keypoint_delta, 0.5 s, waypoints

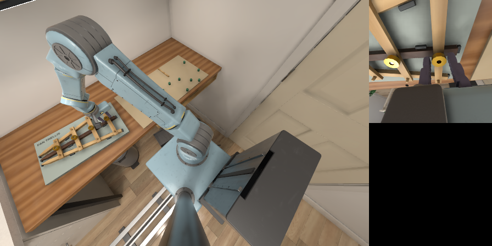R -455 611 318, 0 100 0, 69 0 72, 31. Base. Camera 1546, 0 90 44, 100 0 0

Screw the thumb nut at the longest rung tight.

R517501497555500489445500509 B500500500
